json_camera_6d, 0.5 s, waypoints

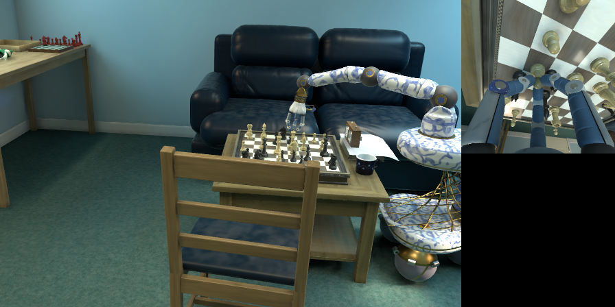R 331 -129 2328, -18 93 31, -21 27 -94, 10, tips 0 -14 146, 12 6 146, -10 6 146. Base. Camera 839, 3 -93 -36
{"arm": {"position": [0.331, -0.129, 2.328], "rotation": [0.961, 0.233, -0.152, -0.214, 0.272, -0.938], "gripper": 0.010, "thumb": [0.000, -0.014, 0.146], "index": [0.012, 0.006, 0.146], "middle": [-0.010, 0.006, 0.146]}, "base": [0.000, 0.000, 0.000]}

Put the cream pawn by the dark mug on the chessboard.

{"arm": {"position": [0.332, -0.112, 2.333], "rotation": [0.961, 0.233, -0.152, -0.214, 0.272, -0.938], "gripper": 0.000, "thumb": [0.000, -0.013, 0.146], "index": [0.011, 0.006, 0.146], "middle": [-0.009, 0.005, 0.146]}, "base": [0.000, 0.000, 0.000]}
